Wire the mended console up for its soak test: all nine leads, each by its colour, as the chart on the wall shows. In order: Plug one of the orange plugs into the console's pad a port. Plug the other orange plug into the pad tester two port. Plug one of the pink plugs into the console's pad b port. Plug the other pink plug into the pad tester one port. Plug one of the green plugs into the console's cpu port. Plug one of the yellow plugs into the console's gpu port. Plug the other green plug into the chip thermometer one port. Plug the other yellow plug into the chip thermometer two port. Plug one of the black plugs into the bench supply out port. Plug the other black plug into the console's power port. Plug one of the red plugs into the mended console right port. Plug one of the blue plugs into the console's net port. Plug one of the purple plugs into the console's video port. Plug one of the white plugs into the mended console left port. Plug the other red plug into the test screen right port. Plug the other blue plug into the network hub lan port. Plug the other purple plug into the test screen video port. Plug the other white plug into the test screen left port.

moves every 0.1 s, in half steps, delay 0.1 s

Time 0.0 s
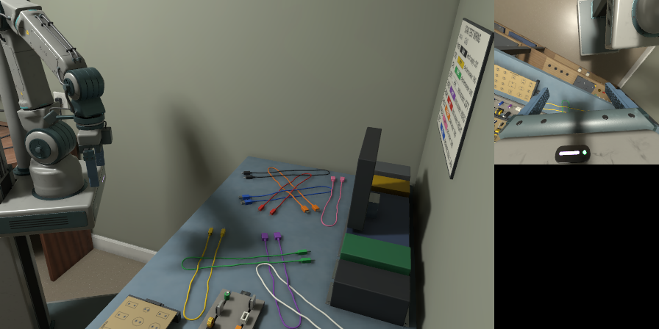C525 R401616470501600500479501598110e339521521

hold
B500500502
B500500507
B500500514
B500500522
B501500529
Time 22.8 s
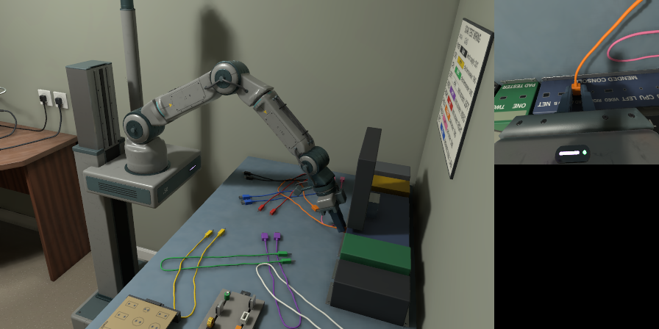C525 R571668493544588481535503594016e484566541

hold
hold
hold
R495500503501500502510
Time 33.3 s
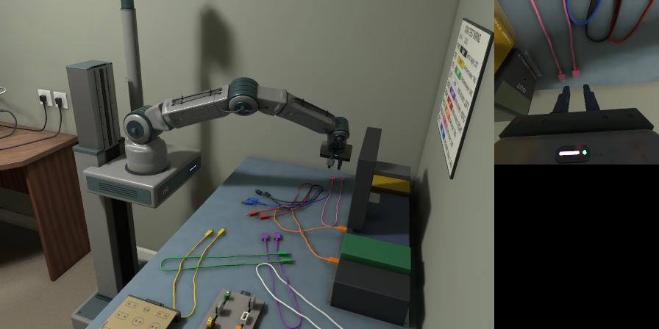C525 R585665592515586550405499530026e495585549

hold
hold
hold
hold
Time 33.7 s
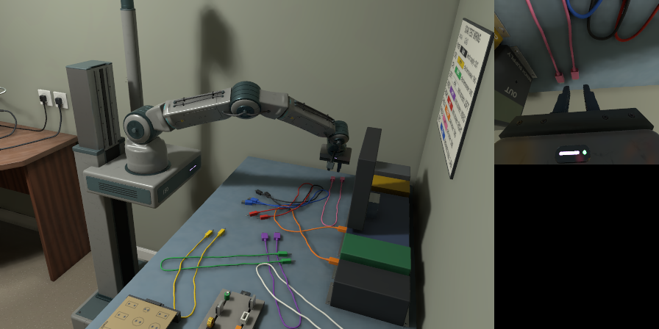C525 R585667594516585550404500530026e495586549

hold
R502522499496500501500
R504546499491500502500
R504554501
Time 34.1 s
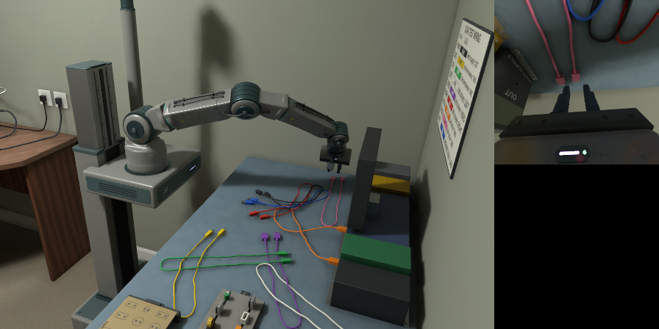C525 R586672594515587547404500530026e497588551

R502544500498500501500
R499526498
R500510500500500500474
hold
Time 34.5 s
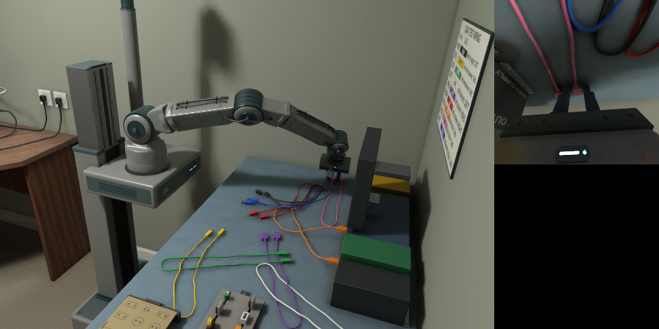C525 R586678594514587547404500529016e498592551

hold
hold
R499494498
R497474493
R497450487500504500500
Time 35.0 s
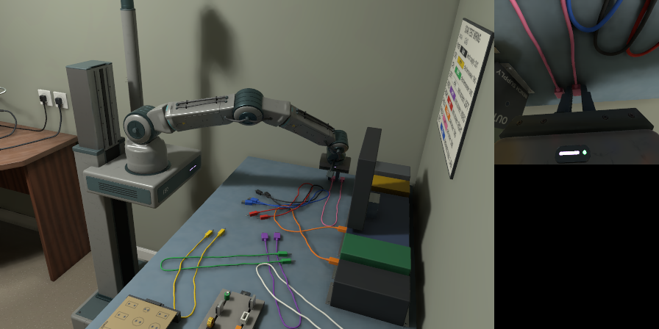C525 R586676593514587547404500530016e498591551

R491426469500514500500
R482416446500524500500
R474424420500536500500
R470446401500546502500
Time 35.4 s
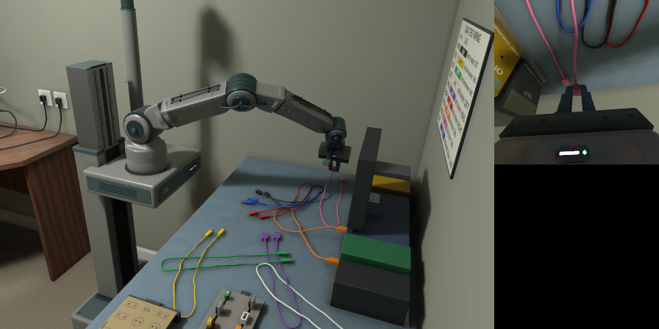C525 R582660583523587543411501546016e489574545

R466470389500552502500
R466488383500554500500
R464498381500556500500
R462502380500556502500
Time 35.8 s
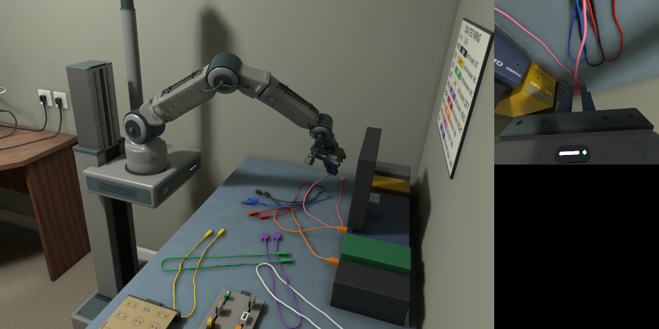C525 R575656558538587531436500577016e477560537

R462504380500556502500
R462504380500556500500
R461504378500556500500
R461504378500556502500
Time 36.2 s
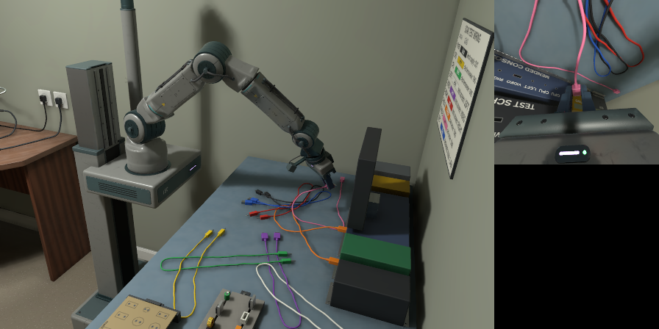C525 R567657535547587516468500595016e471554534

R461504378500556502500
R460506380498556500500
R464508381498554500500
R471516388500550500500
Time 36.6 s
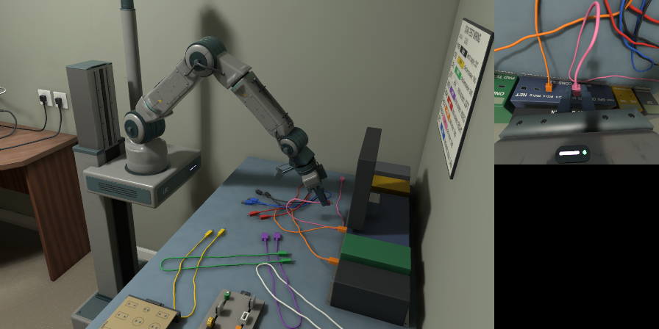C525 R558658506549587493513500599016e466550534

R491534406500540502500
R509546426500528502500
R523548454498516500500
R524540475
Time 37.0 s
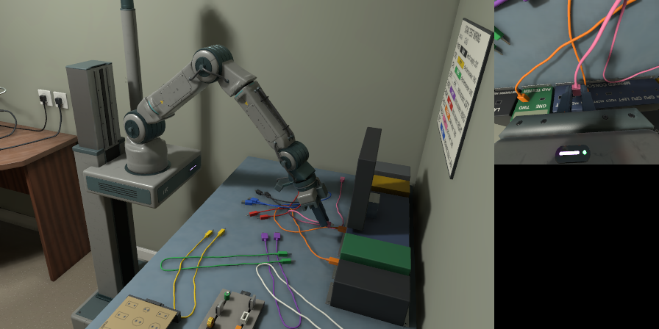C525 R558666490546587483535500594016e473558533

R515524489
R507508497500500500500
hold
hold
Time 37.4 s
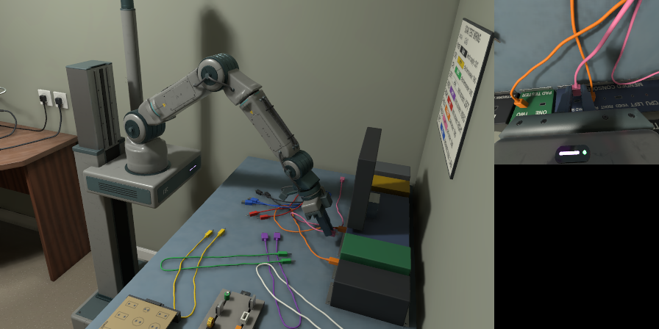C525 R560669489546587482536500593016e475561532

hold
R510498492
R520496486501500502500
R522498487
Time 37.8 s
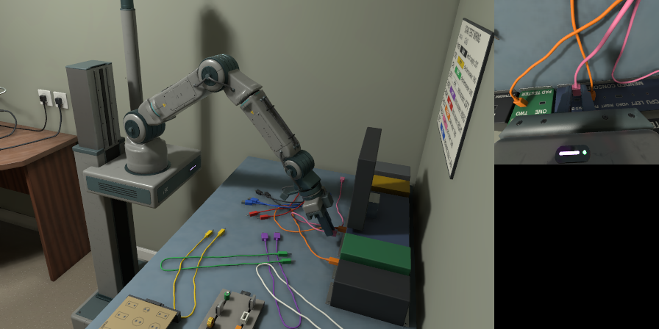C525 R562668487546587483535500593016e476562532

R518498492
R514498493
R514500493
R516502493499500498500
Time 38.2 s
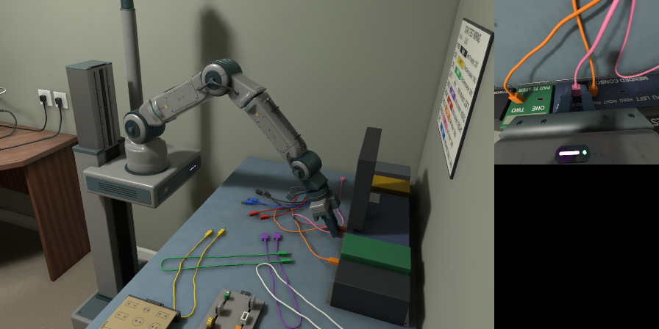C525 R565668486545587483535500593016e478564532

R518502494
R520502492
R523502491
R518502492499500496500
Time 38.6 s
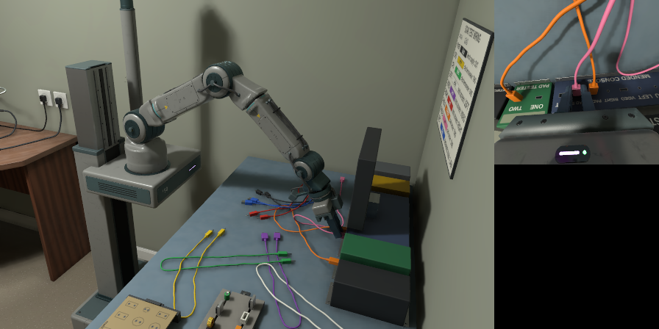C525 R567668485545588483535500594016e479567532

R515502495
R507502497499500498500
R498502501498500500500
hold
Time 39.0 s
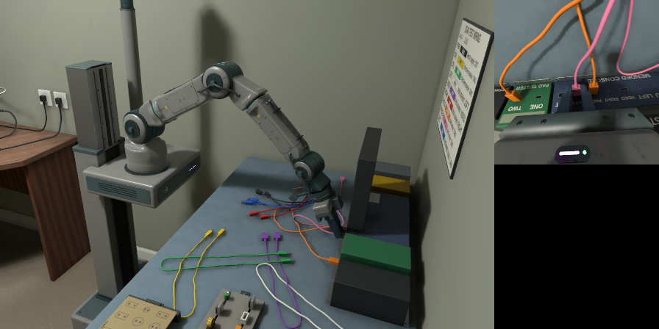C525 R567668485546587482535500594016e479566532

R498500501
hold
hold
R498500501501500502510
R498500501501500502507
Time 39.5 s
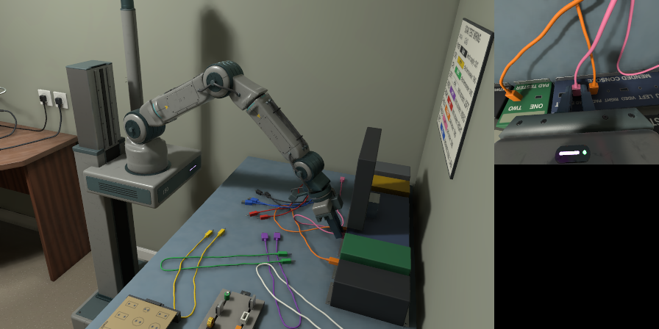C525 R567668485546587482535500594021e479566532

hold
hold
R493486503
R482462508
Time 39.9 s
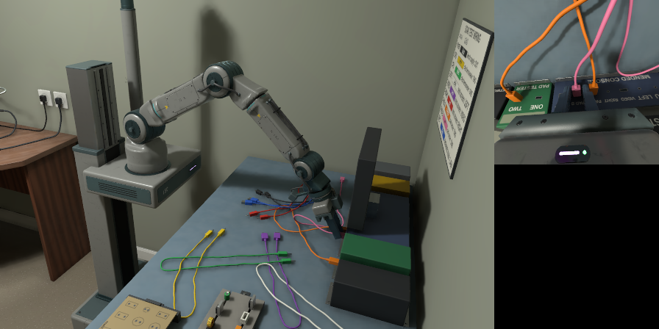C525 R566668486545588483535500594023e478565532

R477444529498492500500
R483438564496478499500
R502452595494464499503e472452530
R524474617494452501500
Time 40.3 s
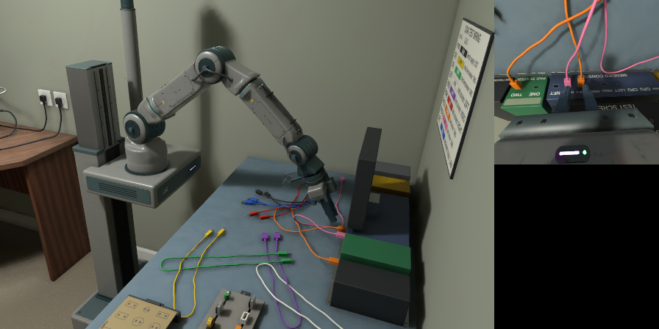C525 R564656498548587487521503598026e472554537

R540494628492446500500
R544500629492444498500
R543500631493442496500
R543500631493442496500
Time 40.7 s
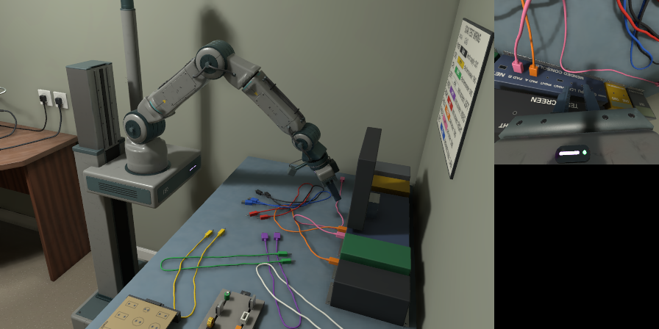C525 R573655525551586502481509598026e473554540

R544500629493444496503
R543500631495444495500
R544500629496444493504
R542500629496444493500
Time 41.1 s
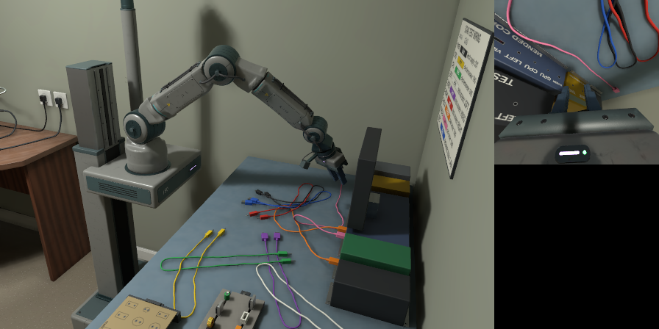C525 R582656553549585519443515581030e479560542

R540502628496444493500
R539506624497448493500
R537516615497454493500
R532530602499464494500
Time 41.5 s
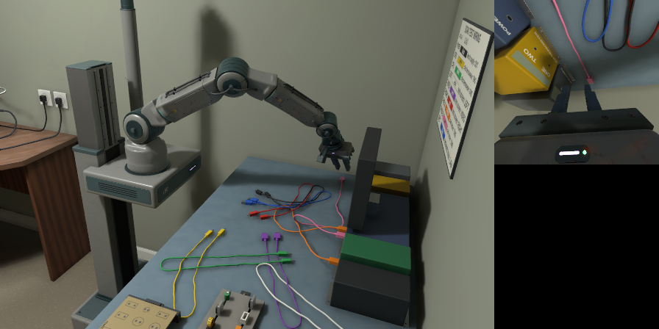C525 R591658580542584534418520553030e488570547

R522540581501476496500
R516544555501486496500
R509534533
R503516513
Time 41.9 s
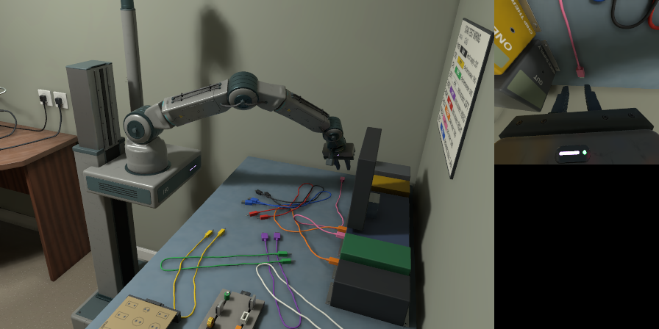C525 R595666593539583539412522542030e494580551

R501502502500500500500
hold
R500500500
R498506500496496501500
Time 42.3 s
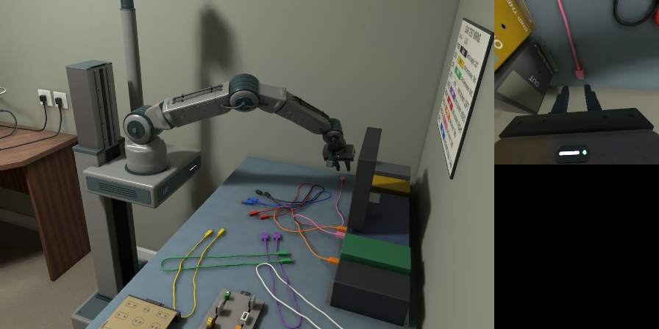C525 R595667593539583539412522542030e494581552

R496516499489490504500
R498528501484486507500
R498536501484484507500
R500538500486486505500
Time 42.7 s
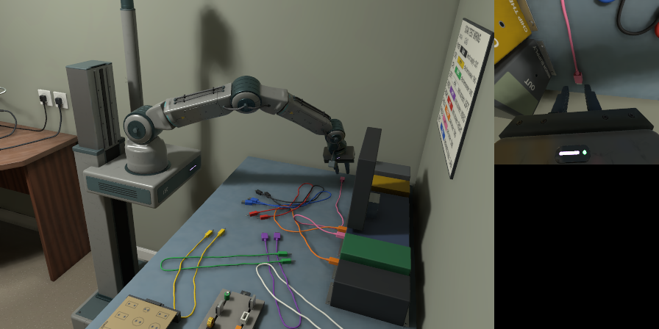C525 R595672593532588534408522531030e497585556

R503538497
R505528497
R502514499498500500500
hold
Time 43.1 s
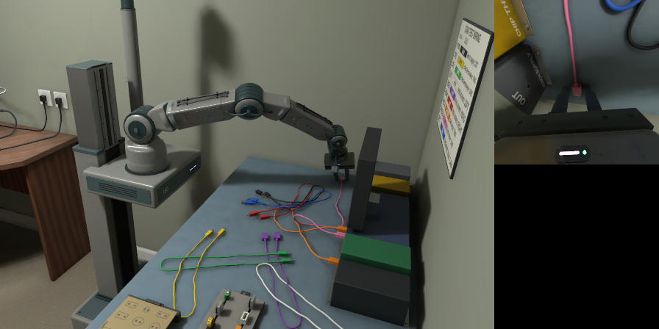C525 R595677593530590532406522528030e498589558

hold
R500500500500500500470
hold
hold
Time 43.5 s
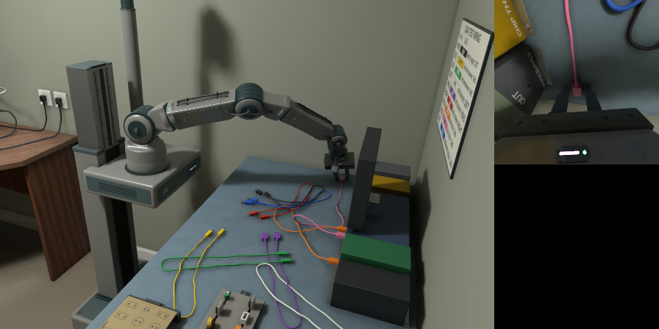C525 R595677593530590532406522527016e498589558

hold
hold
hold
R484492490
R468478480
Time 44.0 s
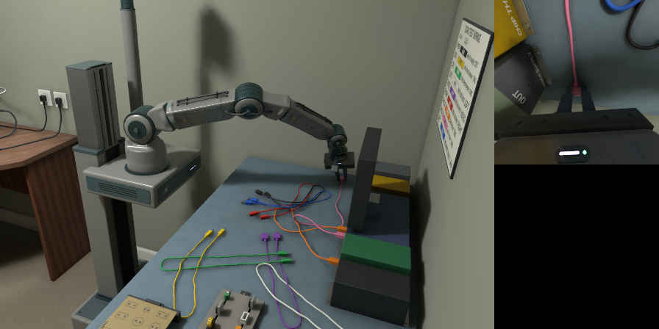C525 R595677593530590532406522527016e498587557

R467442467502506500500
R475416457501514502500
R475412431501526504500
R467428406501536504500
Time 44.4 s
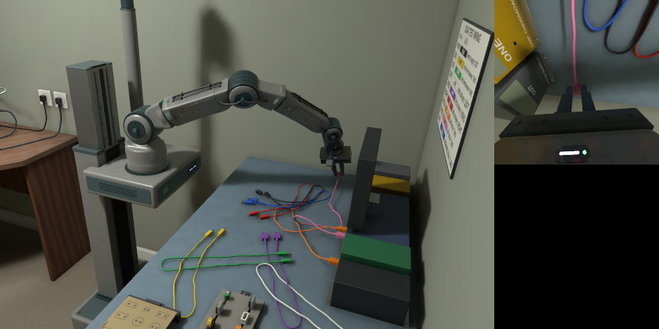C525 R589664585532590530409521535016e490572551

R459454386501546504500
R455478376501550504500
R454494374501552504500
R452502372503552505500e463460483
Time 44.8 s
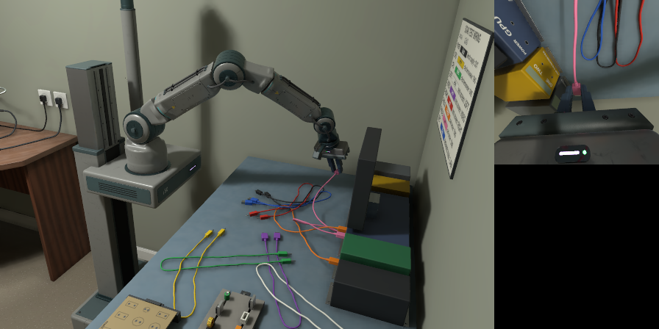C525 R581656564538590521422519560016e482561547

R452504374503552505500
R452504374503550505500
R452502372503550503500
R452502372503552503500
